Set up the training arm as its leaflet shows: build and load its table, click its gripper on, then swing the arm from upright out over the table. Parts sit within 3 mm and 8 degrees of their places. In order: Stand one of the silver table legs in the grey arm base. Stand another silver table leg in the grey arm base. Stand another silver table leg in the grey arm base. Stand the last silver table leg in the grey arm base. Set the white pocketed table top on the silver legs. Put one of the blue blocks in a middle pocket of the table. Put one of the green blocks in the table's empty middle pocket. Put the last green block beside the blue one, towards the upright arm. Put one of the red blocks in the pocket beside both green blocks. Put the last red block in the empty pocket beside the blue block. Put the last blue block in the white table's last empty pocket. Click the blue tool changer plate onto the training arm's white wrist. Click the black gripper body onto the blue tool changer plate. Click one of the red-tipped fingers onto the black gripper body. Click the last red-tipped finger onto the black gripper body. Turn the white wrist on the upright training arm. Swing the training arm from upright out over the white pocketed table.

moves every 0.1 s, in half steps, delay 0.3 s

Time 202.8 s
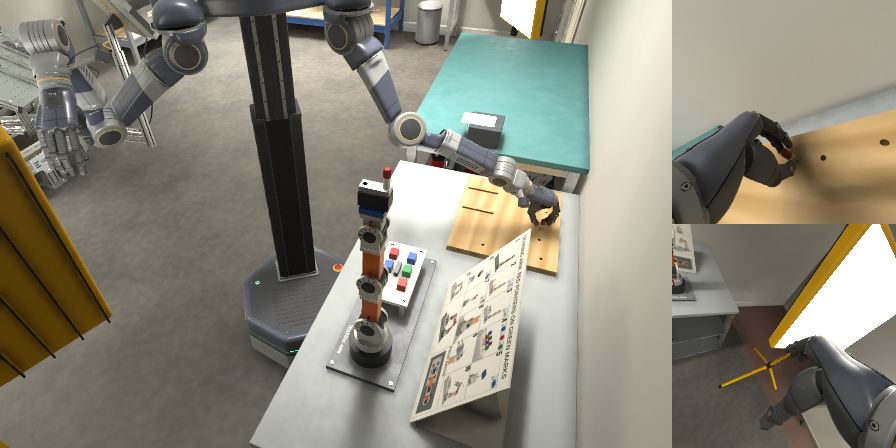C542 R357628451500600500521500402096t515488623i521606624m504606625r487607622l472604602e338643511 L646732502522598499402522500016t515470624i523439625m506440626r490460566l478461560e538658517

Lt500501500i500505500m500503500
Lt500497499i500501499m500502499
Lt501491498i500502499m500503498r500500499l500500499
Lt501486496i499503498m500504497r500500497l501500497
Lm500505497
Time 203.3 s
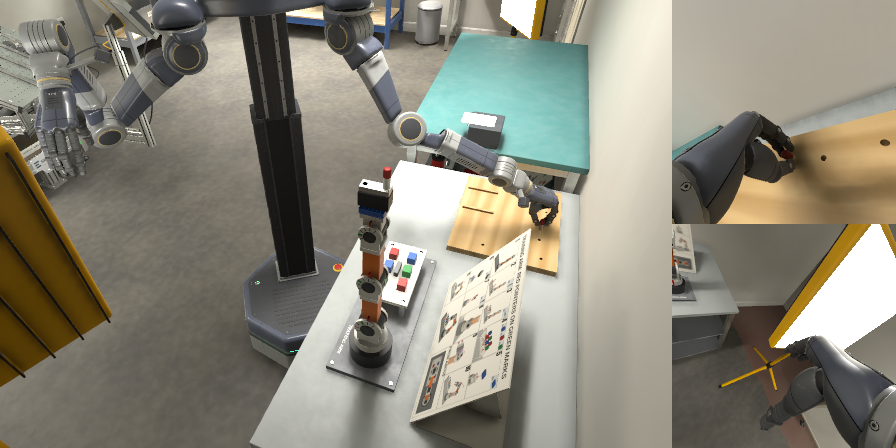C542 R357628451500600500521500402096t515488623i521606624m504606625r487607622l472604602e338643511 L646731502522598499402522500008t515469625i524446626m506446626r490460566l478461560e538658517

Li499506498m500506497r500500497l501499497
Lm500507497r500500497l501499497
L500494503r500500497
L500480503r500500497l500500498
L497462500i498505498r500500497l500500498e481498477
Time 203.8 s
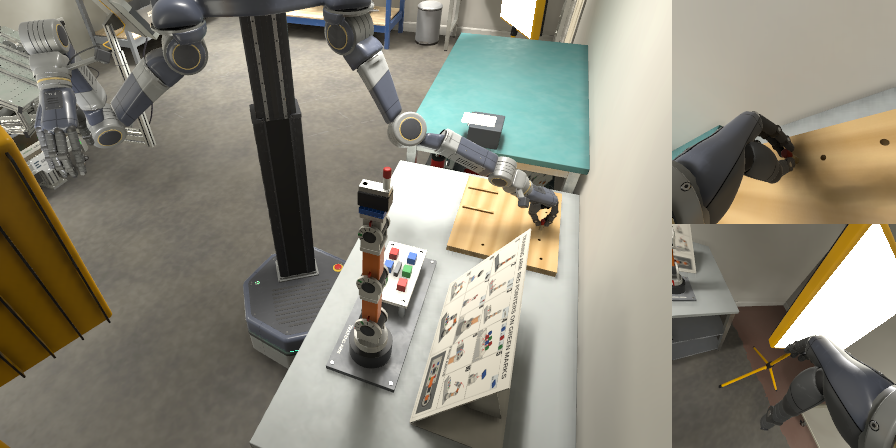C542 R357628451500600500521500402096t515488623i521606624m504606625r487607622l472604602e338643511 L646732502522598499402522500006t515466624i524445625m506445626r490460563l479461557e538658517

L481444490500506500500
L461430478500512500500t501489497r500499498l500499498
L445424467500516500500
L437424458500520500500
L432428455500522500500r499499499l500499499
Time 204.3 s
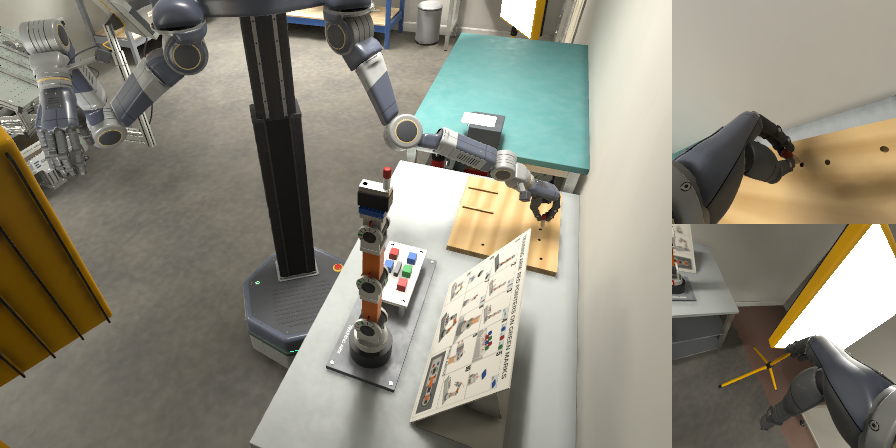C542 R357628451500600500521500402096t515488623i521606624m504606625r487607622l472604602e338643511 L643722500522598498402522503006t515466624i524446625m507446626r491460559l479460553e530660512

L431432453500522500500
L431434453501524502500
L431436453500524503500r500499499
L429436455500522503500
L429436455501522502500
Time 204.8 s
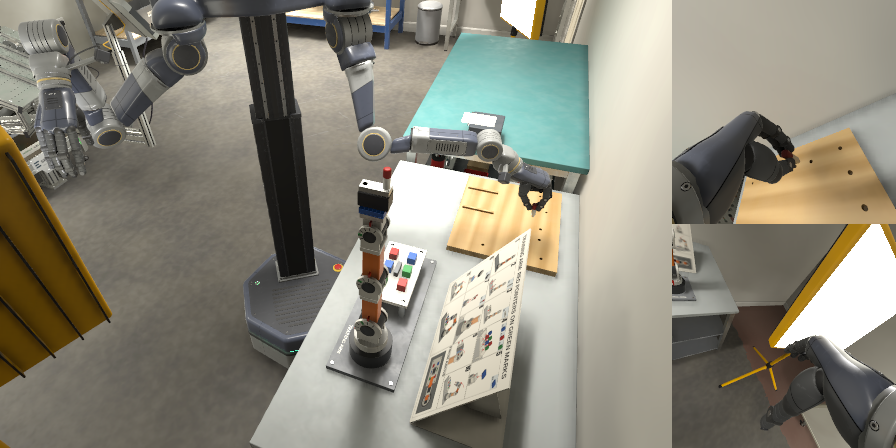C542 R357628451500600500521500402096t515488623i521606624m504606625r487607622l472604602e338643511 L627704489522597495405523519006t515467624i524446625m507446625r490459557l478458551e515665513

L429436455500522500500
L430436456498522501500
L432434455500522503500e481494487
L431434453501522502500
L431436453501522502500
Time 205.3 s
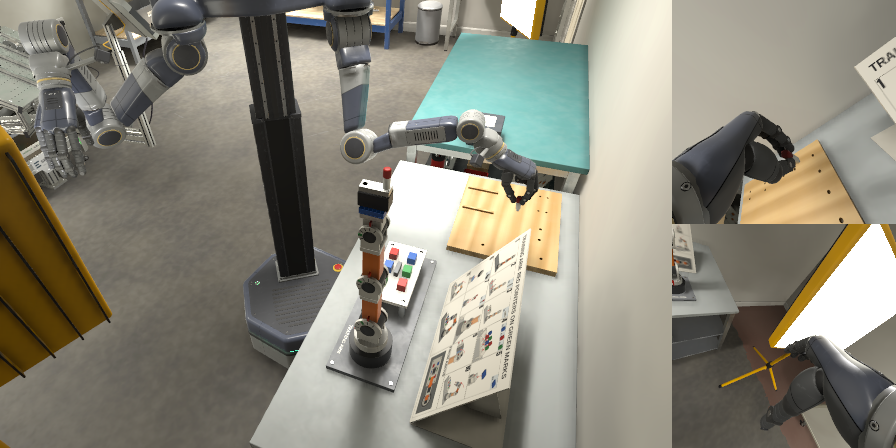C542 R357628451500600500521500402096t515488623i521606624m504606625r487607622l472604602e338643511 L608686476521597490411523540006t515467624i524446625m507446625r490458556l478458551e506669516

L432436455501522502500
L432434455498524501500
L432434455498524501500
L432434455500522500500
L431434453501522502500
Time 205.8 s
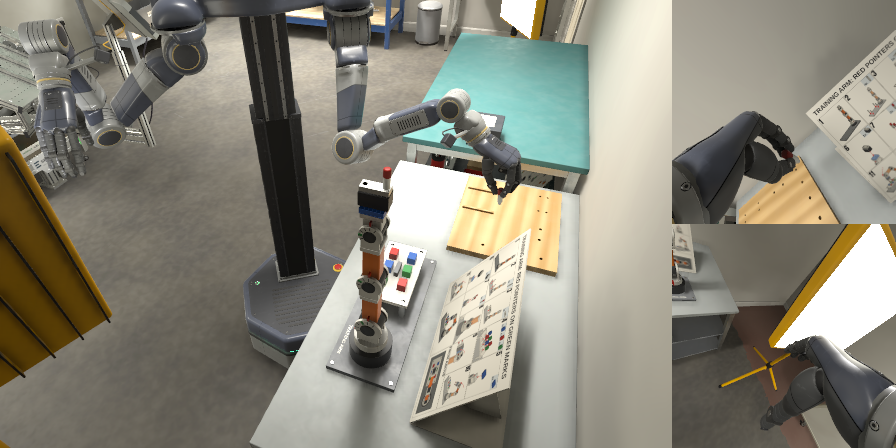C542 R357628451500600500521500402096t515488623i521606624m504606625r487607622l472604602e338643511 L589668463518597487421523558006t515467624i524446625m507446625r490458556l478458551e502667513

L432434455500522503500e487468456
L432434455498522501500
L432434455500522500500
L434436454500522500500
L434436454500524500500
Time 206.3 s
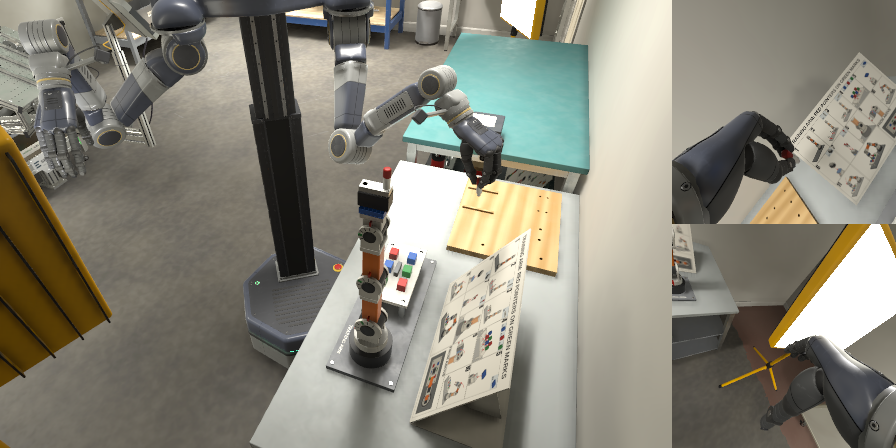C542 R357628451500600500521500402096t515488623i521606624m504606625r487607622l472604602e338643511 L569650449514597483436523573006t515467624i524446625m507446625r490458556l478458551e499661504

L432434455500524500500
L432434455500522503500
L432434455500522503500
L432434455498522501500e479446465
L432434455500522500500
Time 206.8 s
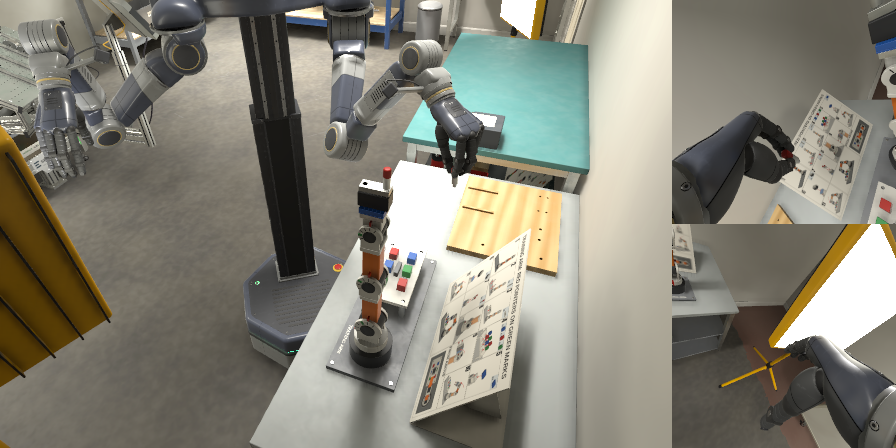C542 R357628451500600500521500402096t515488623i521606624m504606625r487607622l472604602e338643511 L550633436511597480453523585006t515467624i524446625m507446625r490458556l478458551e496650493

L432432455500524500500
L433434456498524501500
L433434456497522500500
L432436455497522500500
L431438453498524501500
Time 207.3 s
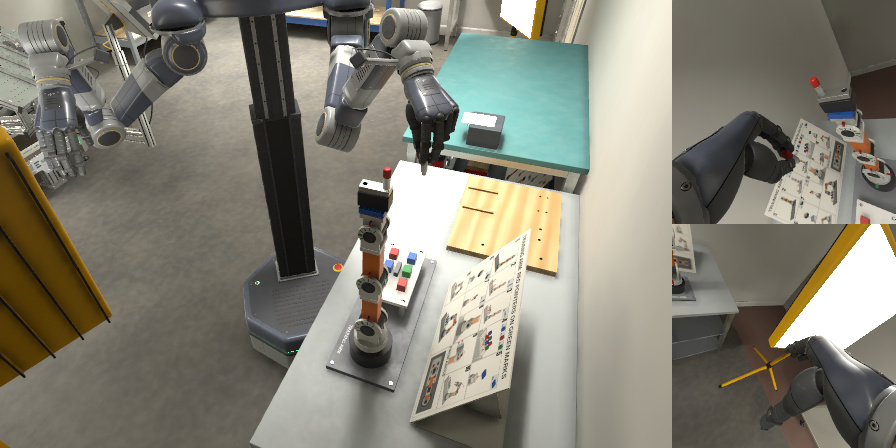C542 R357628451500600500521500402096t515488623i521606624m504606625r487607622l472604602e338643511 L531615422506598479472522593006t515467624i524446625m507446625r490458556l478458551e492635484

L431444453498524501500
L436470457498520501500
L448498465498516501500
L472520482498510501500t501488497i499504499r500499499
L493530498
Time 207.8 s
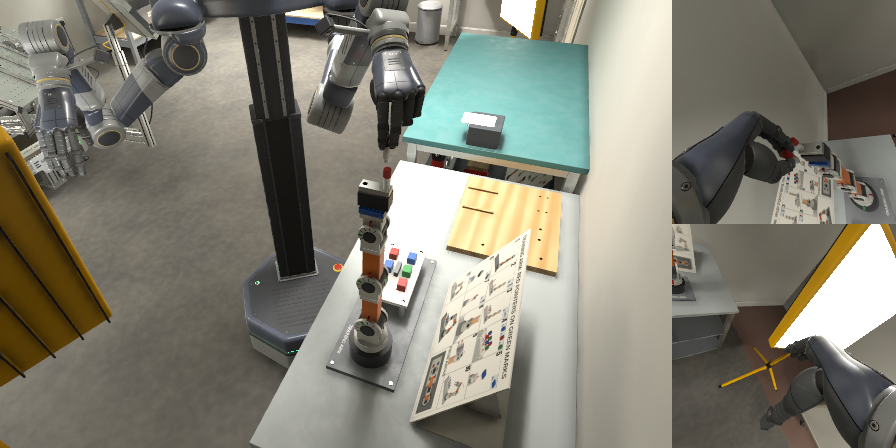C542 R357628451500600500521500402096t515488623i521606624m504606625r487607622l472604602e338643511 L511598409501597478493522597006t515467624i524446625m507446625r490458556l478458551e488618479

L503522503
Le494504502
hold
L501498504
hold
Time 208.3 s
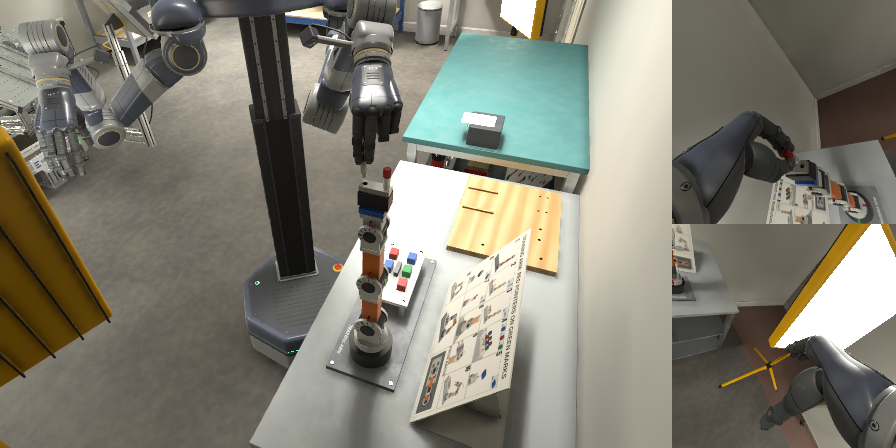C542 R357628451500600500521500402096t515488623i521606624m504606625r487607622l472604602e338643511 L503602403499597477501523597006t516466625i524445626m507446626r490457556l478458551e486620479

hold
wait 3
L504500505
hold
hold
L503498503
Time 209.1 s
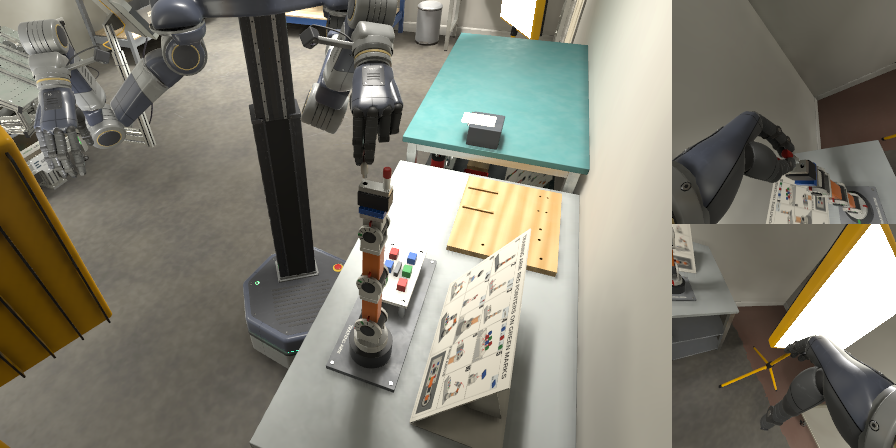C542 R357628451500600500521500402096t515488623i521606624m504606625r487607622l472604602e338643511 L504602403499597477501523597006t516466625i524445626m507446626r490457556l478458551e485620480

hold
L504498502503500500500
L506502498514500504500
L506506495523500509500
L506508498518500509500
L504508502
L503508503
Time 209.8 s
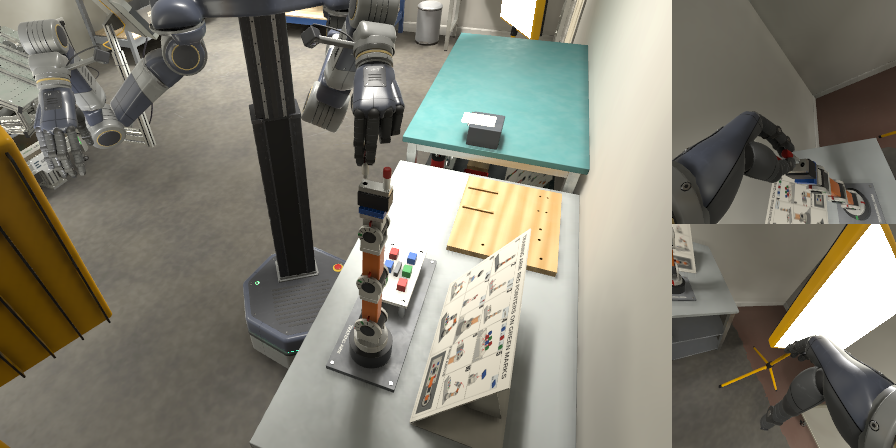C542 R357628451500600500521500402096t515488623i521606624m504606625r487607622l472604602e338643511 L504603403497599484500516599006t516466625i524445626m507446626r490457556l478458551e488615478

L501510504
L501512504
L503512503
L503512503
L503510503
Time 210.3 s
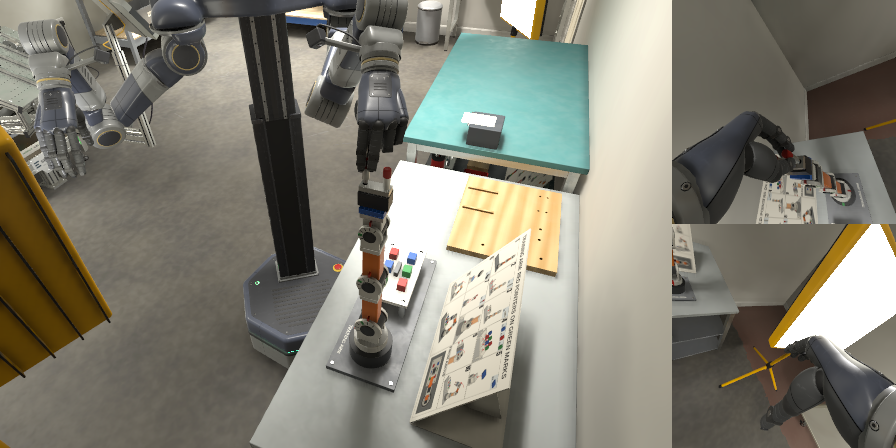C542 R357628451500600500521500402096t515488623i521606624m504606625r487607622l472604602e338643511 L504605403494599490500510599006t516466625i524445626m507446626r490457556l478458551e488615478

L503508503
L503510503
hold
hold
Lt499489497i499505498m499506498
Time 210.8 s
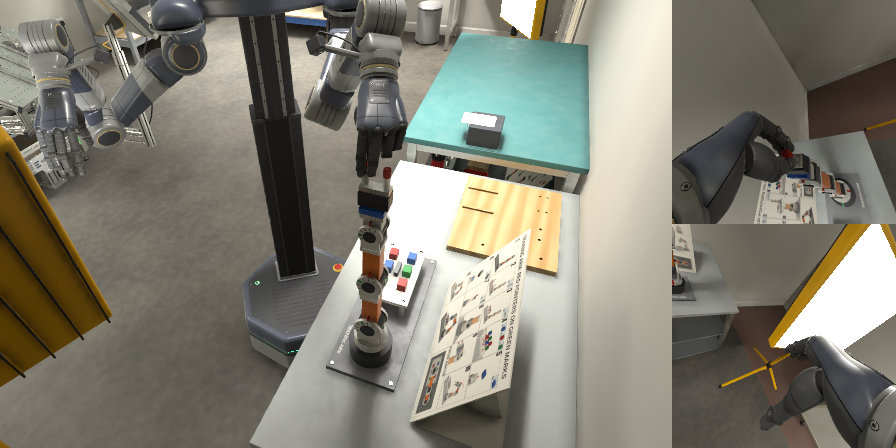C542 R357628451500600500521500402096t515488623i521606624m504606625r487607622l472604602e338643511 L504607403494599489500511599005t516466625i524445626m507446626r490457556l478458551e488618479

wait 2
Lt500495498i499503499m500503498
L503506503t500501500i499500500m501500500
Lt500502500i500499500m500498500
Lt500503500i500497500m500497500
Lt500503500i500496500m500496500
Lt500507500i500491500m500490500r500501502l500501501
Lt500505500i500492500r500503503l501503503
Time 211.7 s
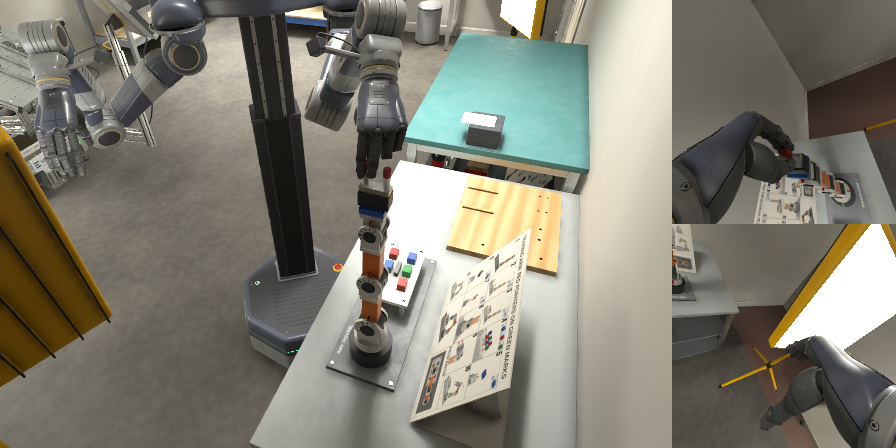C542 R357628451500600500521500402096t515488623i521606624m504606625r487607622l472604602e338643511 L504608403494599489500511599010t516468625i524443626m507444626r490457556l478458551e488618479

Lt500502500r500502506l500502505
Lr500501504l500501503
Lr500500503l500500502
Lt499499500r500500502l500500502
Lr500500502
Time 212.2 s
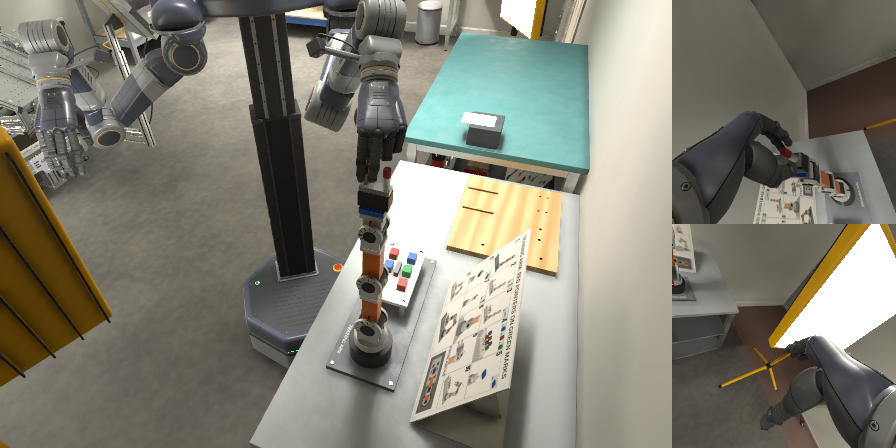C542 R357628451500600500521500402096t515488623i521606624m504606625r487607622l472604602e338643511 L504608403494599489500511599024t516473625i524434626m507434626r490460560l478461555e488618479

L501498504r500500502
Lr500500502l501500502
L501488504r500500502
L503474503r500500502
L503454503l500500501
L503432503
L503430503
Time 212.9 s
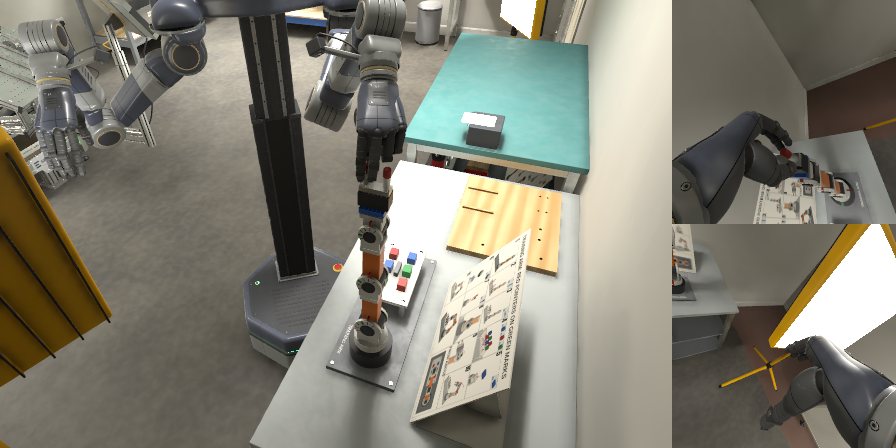C542 R357628451500600500521500402096t515488623i521606624m504606625r487607622l472604602e338643511 L504608403494599489500511599023t515472625i524434626m507434626r490460565l479461558e488618479

L504444505
L501466504
L503484503
hold
hold
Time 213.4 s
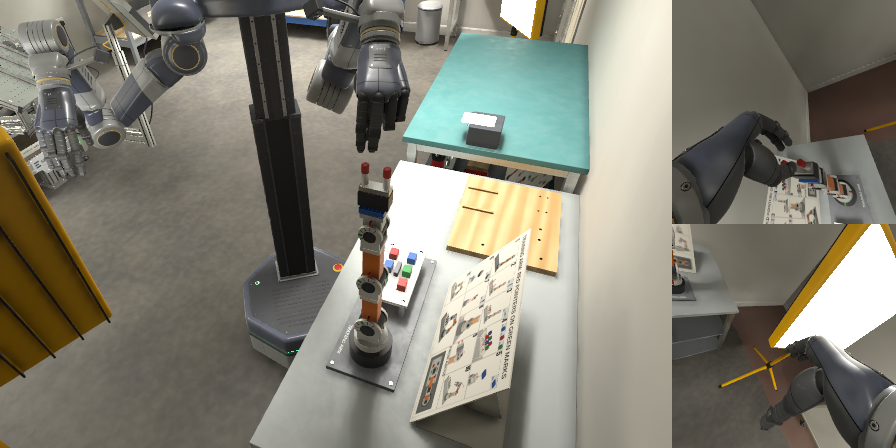C542 R357628451500600500521500402096t515488623i521606624m504606625r487607622l472604602e338643511 L504593403494599490500510599023t515472625i524434626m507434626r490460566l479461559e490605477

hold
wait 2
B500498505
B499495514
B498491524
B497488533
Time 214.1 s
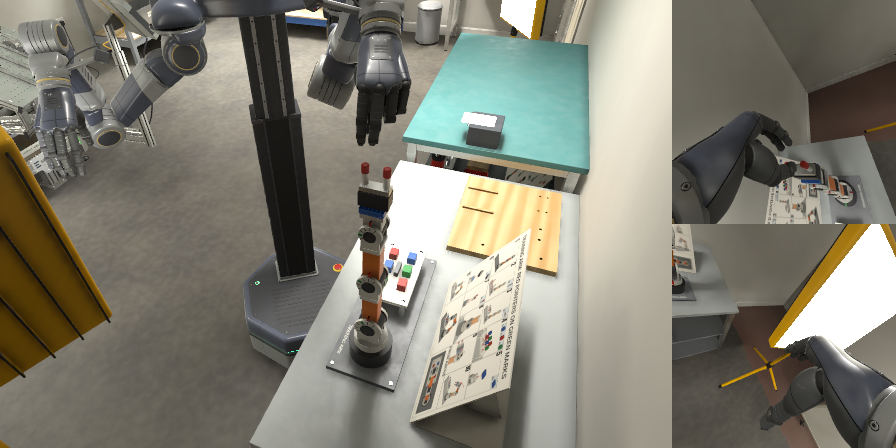C542 R357628451500600500521500402096t515488623i521606624m504606625r487607622l472604602e338643511 L504591403494599489500511599023t515472625i524434626m507434626r490460566l479461559e490603476

L498498504 B497485542
B496482551
B496479558
B496477565
B496475570
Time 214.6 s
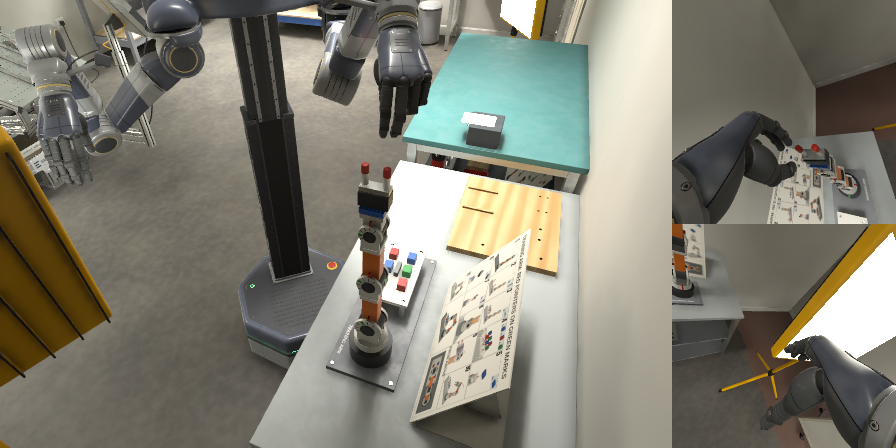C542 R363628442500600500531500405096t515488623i521606624m504606625r487607622l472604602e338643500 L514591409495599489490511599023t515472625i524434626m507434626r490460566l479461559e493603481

B495473575
B495472578
B495472579
B495471580
B495471580
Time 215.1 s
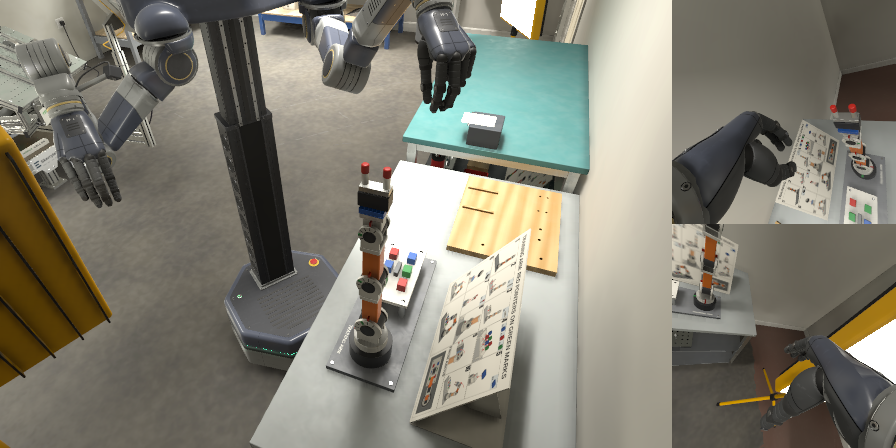C542 R384628422500600500556500417096t515488623i521606624m504606625r487607622l472604602e345643468 L539591433498599488462510592023t515472625i524434626m507434626r490460566l479461559e499603498

B495472578
B495474574
B495475570
B496477565
B496479558
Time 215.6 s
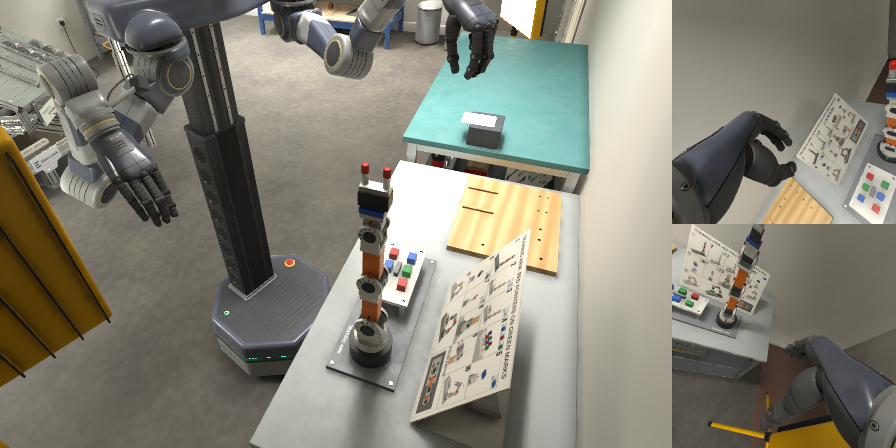C542 R409628409500600500577500436096t515488623i521606624m504606625r487607622l472604602e358643445 L555591461502599488439511579023t515472625i524434626m507434626r490460566l479461559e499603511

B497482550
B497485542
B497488534
B498492524
B499495514
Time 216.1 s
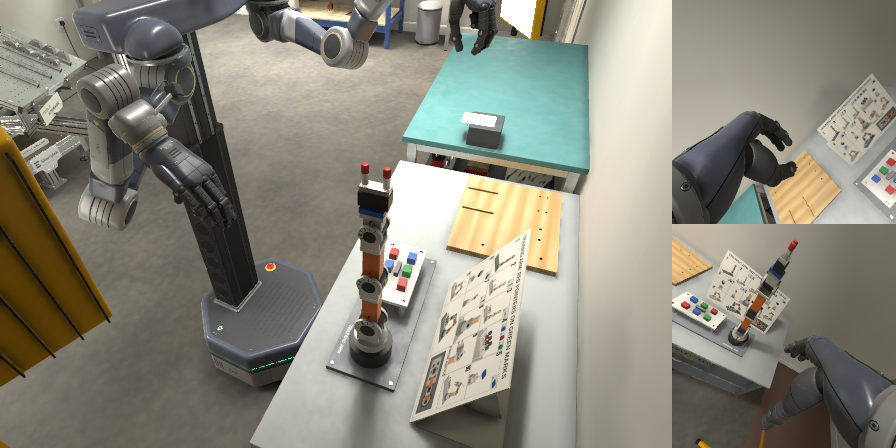C542 R435628404500600500590500457096t515488623i521606624m504606625r487607622l472604602e377643425 L563591491505599489421511561023t515472625i524434626m507434626r490460566l479461559e496603526

hold
hold
hold
hold
hold
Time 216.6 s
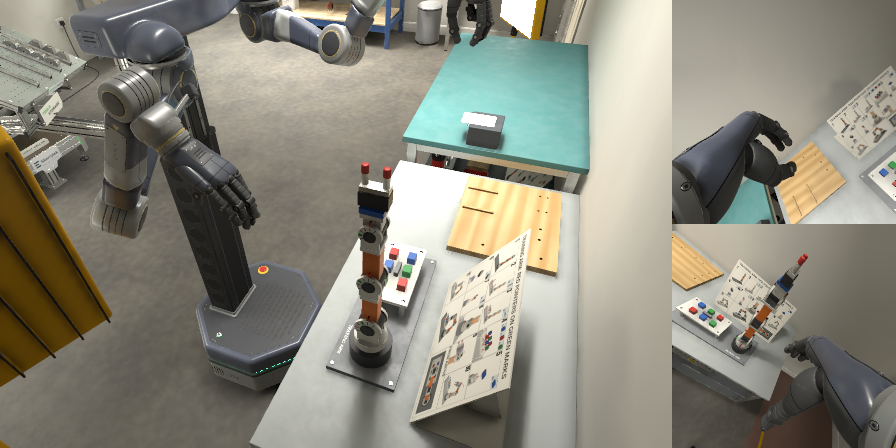C542 R441628404500600500593500463096t515488623i521606624m504606625r487607622l472604602e381643422 L564591498505599489418511556023t515472625i524434626m507434626r490460566l479461559e495603528

Rr500497501
Ri501500500m501500500r500476499l501488505
Ri502500500m502500500r501442481l505457504
Rr502440455l507437481
Ri502500500r502462451l505450456
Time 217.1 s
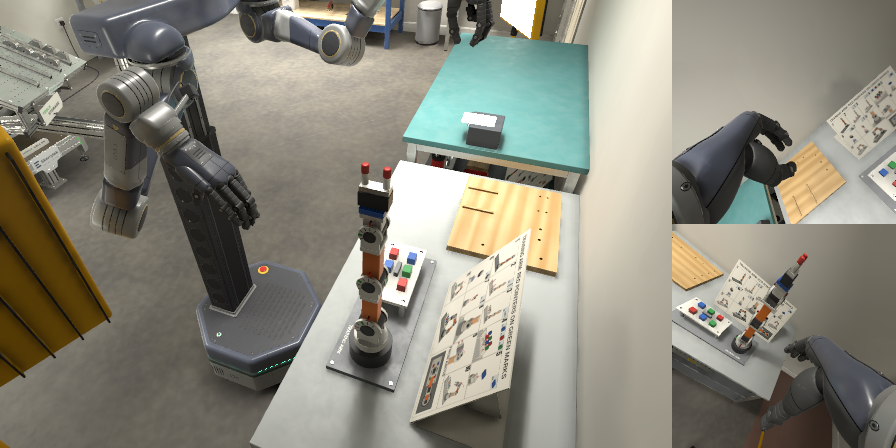C542 R441628404500600500593500462096t515488623i521606624m504606625r487600623l472602604e381643422 L564591498505599489418511556023t515472625i524434626m507434626r490460566l479461559e495603528

Rr501489467l503477458
Rr501499488
Rr501500498l500501491
Rr501500498l500501496 L498500504
R498506504r500500498l500501497e502506499 L498506504e501506502
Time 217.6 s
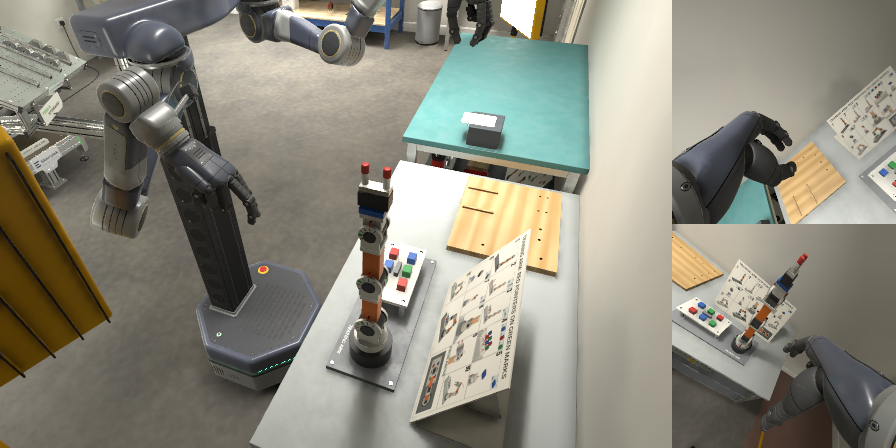C542 R441628404500600500593500462096t515488623i524605624m506606625r489540571l478538566e381643422 L564591498505599489418511556023t515472625i524434626m507434626r490460566l479461559e495603528

R498516504r500500496e502518499 L498516504e501516502
R500526503e502528499 L498528504e500526500
R500534503e502536499 L498536504e500536500
R500544503e501544502 L500544503e500544500
R498552504e501552507 L500552503e500552500
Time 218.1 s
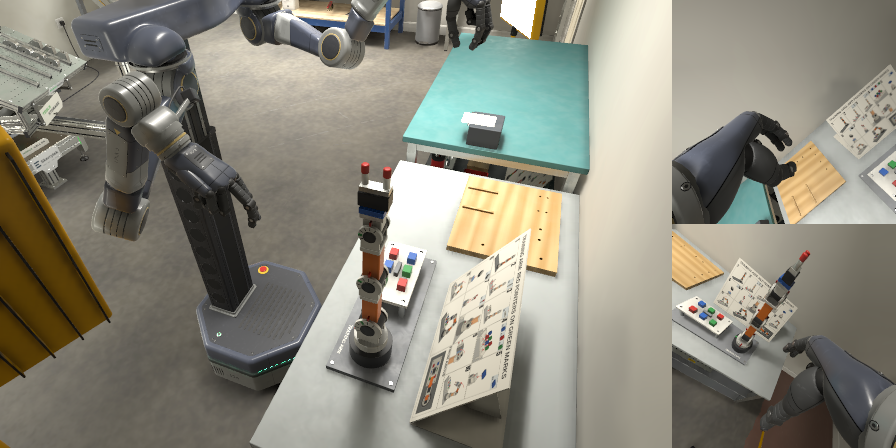C542 R441631404500600500593500462096t515488623i524605624m506606625r490540567l478539560e381647422 L564595498505599489418511556023t515472625i524434626m507434626r490460566l479461559e495607528

R498546504e501548504 L498548504e500548500
R498540504e502542499 L497540503e500542500
R497540503e502542499 L497540503e500542500
R497542503e500542500 L498542504e500544500
R500542503e500542500 L498542504e501542502
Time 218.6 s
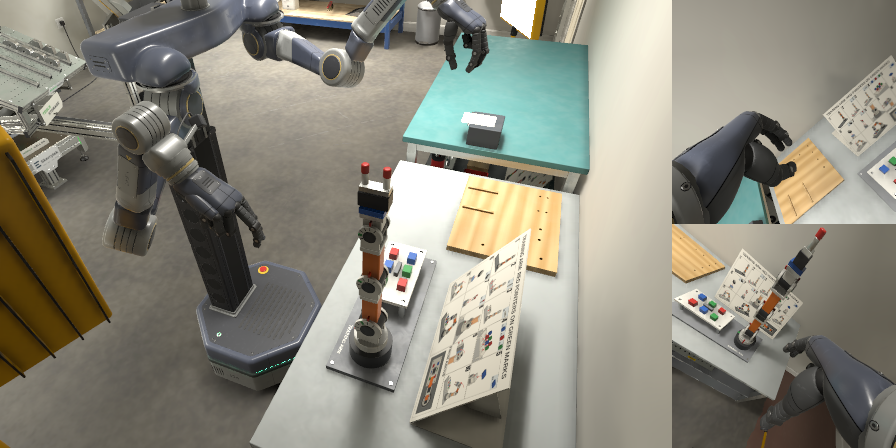C542 R441644404500600500593500463096t515488623i524605624m506606625r490540567l479539560e381659423 L564607498505599489418511556023t515472625i524434626m507434626r490460566l479461559e495620528

R500538503e503540497 L498538504e501538502
R498538504e503540497 L498540504e501540502
R498540504e502542499 L498540504e500542500
R500540503e502542499 L498542504e500542500
R498540501e502540499 L498540504e500540500
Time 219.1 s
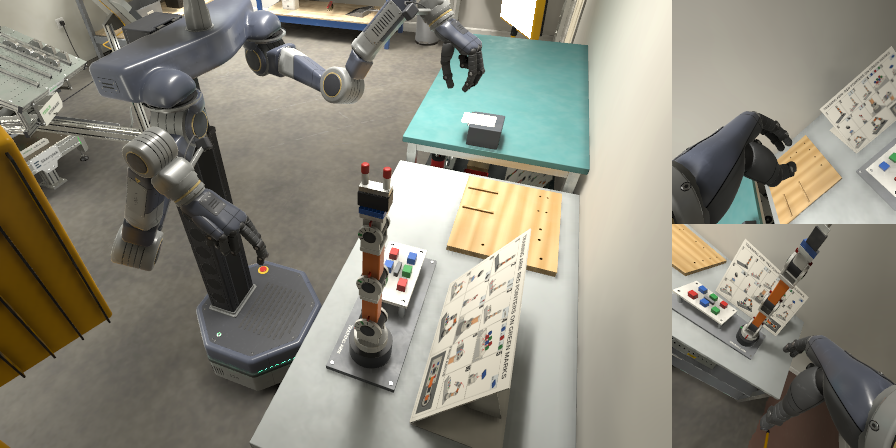C542 R441656404500600500593500463096t515488623i524605624m506606625r490540567l479539560e381671423 L564619498505599489418511556023t515472625i524434626m507434626r490460566l479461559e495631528

R498542501e501542502 L500542503e501542502
R498538504e502538499 L500538503e501538502
R498538504e502540499 L498540504e500540500
R498538504e502540499 L498538504e500540500
R500540503e502540499 L497540503e501540502
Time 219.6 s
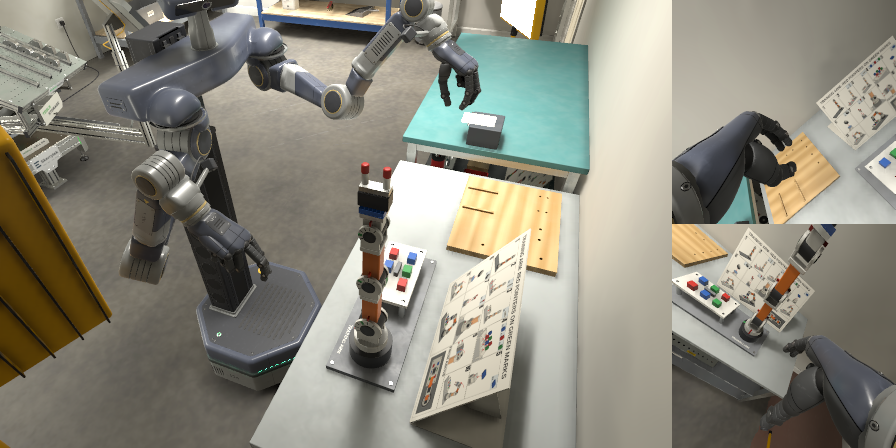C542 R441668404500600500593500462096t515488623i524605624m506606625r490540567l479539560e381683423 L564631498505599489418511556023t515472625i524434626m507434626r490460566l479461559e495643528

R500538503e502540499 L497538503e501540502
R498532501e502536496 L498534504e501536502
R497524503e502528490 L500524503e501526502
R498514504 L500514503
hold
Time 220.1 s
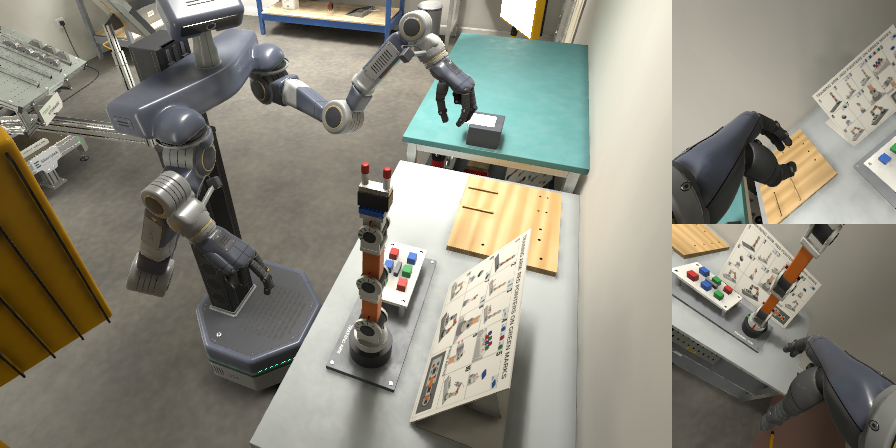C542 R441678404500600500593500462096t515488623i524605624m506606625r490540567l479539560e381692423 L564641498505599489418511556023t515472625i524434626m507434626r490460566l479461559e495652528

hold
hold
hold
hold
R503494500500500497500
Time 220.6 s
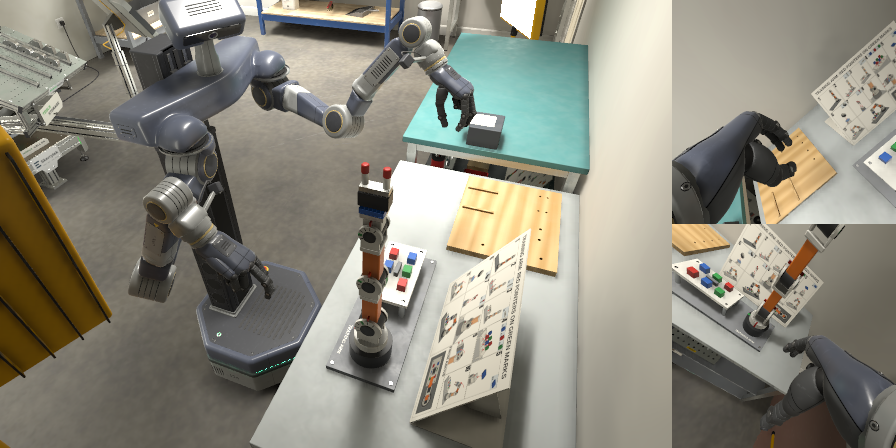C542 R441680404500600500593500463096t515488623i524605624m506606625r490540567l479539560e381696422 L564643498505599489418511556023t515472625i524434626m507434626r490460566l479461559e495655528

R516478497500498490500e495484491 L498500504
R535452495500494482500e488466482
R550426495503494472500e483448476
R560402497507494461500e478436474
R564382502512492454500e474426475
R563366508515494452500e477420478
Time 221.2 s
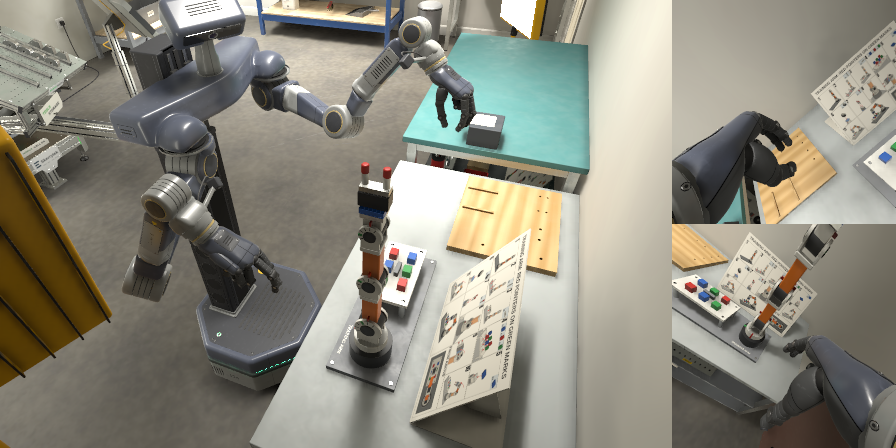C542 R449670402513599502593488465096t515488623i524605624m506606625r490540567l479539560e379688418 L564643498505599489418511556023t515472625i524434626m507434626r490460566l479461559e495656528

R556362511518496452500e479416484
R544368513520496455500e480426491
R530386512521498462500e482440497
R519416508516500472500e489458499
R509452505507500484500e499480498
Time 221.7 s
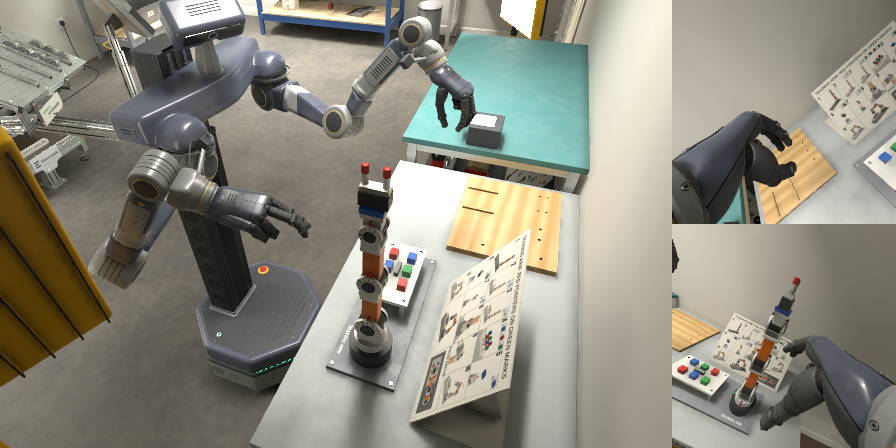C542 R465639404548587515585459467096t515488623i524605624m506606625r490540567l479539560e374671413 L564643498505599489418511556023t515472625i524434626m507434626r490460566l479461559e495656528

R504482505502500493500e502496499
hold
R498500504
hold
hold
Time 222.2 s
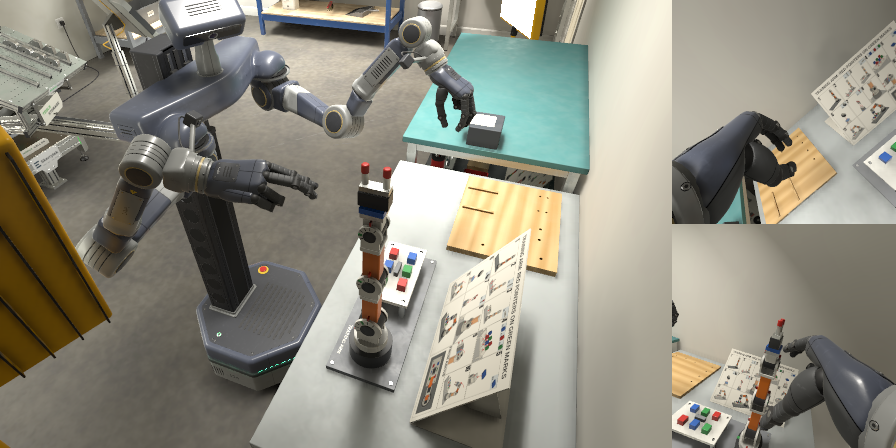C542 R470623405561576523577448463096t515488623i524605624m506606625r490540567l479539560e371660413 L564643498505599489418511556023t515472625i524434626m507434626r490460566l479461559e495656528

hold
R497498505
hold
hold
hold
hold
